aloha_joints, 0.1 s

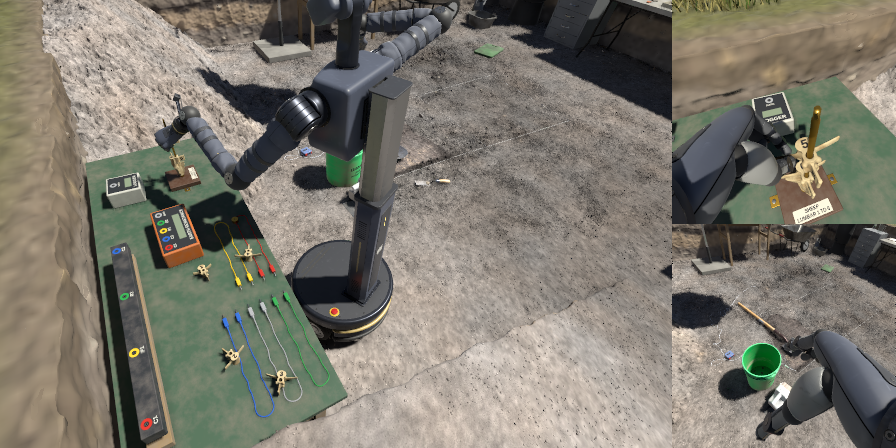R joints 49 119 -48 136 61 -73 127, 369 -520 1154, 45 4 -89, 9 -100 1, 96, tips 15 -12 123, 21 106 124, 4 106 125, -13 107 122, -28 104 102. L joints 35 19 -17 84 -3 -77 85, 696 295 951, 44 -26 -86, -46 -88 3, 0, tips 16 -40 124, 17 -55 124, 7 -45 63, -10 -43 56, -22 -42 51. Torso joints 760. Base. Camera -549 973 1831, 37 -59 -72, -83 -56 4
[0.602, 0.325, -0.290, 1.465, -0.045, -1.352, 1.488, 0.00, 0.016, -0.040, 0.124, 0.017, -0.055, 0.124, 0.007, -0.045, 0.063, -0.010, -0.043, 0.056, -0.022, -0.042, 0.051, 0.852, 2.085, -0.836, 2.366, 1.064, -1.272, 2.222, 1.00, 0.015, -0.012, 0.123, 0.021, 0.106, 0.124, 0.004, 0.106, 0.125, -0.013, 0.107, 0.122, -0.028, 0.104, 0.102, 0.760, 0.000, 0.000, 0.000]

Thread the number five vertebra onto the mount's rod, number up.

[0.563, 0.317, -0.303, 1.403, -0.070, -1.258, 1.521, 0.00, 0.017, -0.050, 0.120, 0.018, -0.045, 0.120, 0.007, -0.045, 0.063, -0.010, -0.043, 0.055, -0.022, -0.042, 0.051, 0.852, 2.085, -0.835, 2.365, 1.065, -1.272, 2.221, 1.00, 0.015, -0.012, 0.123, 0.021, 0.106, 0.124, 0.004, 0.106, 0.125, -0.013, 0.107, 0.122, -0.028, 0.104, 0.102, 0.760, 0.000, 0.000, 0.000]
